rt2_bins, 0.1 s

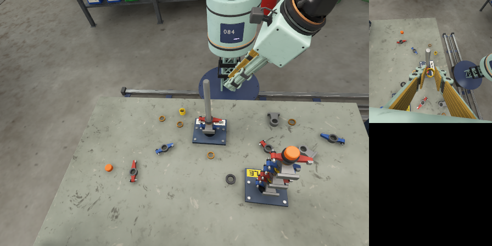R 706 7 364, -13 -47 -87, -96 27 0, 29. Camera 1156 -19 837, -51 -19 -84, -14 98 -14

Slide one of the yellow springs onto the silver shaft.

0 128 113 136 128 128 130 254
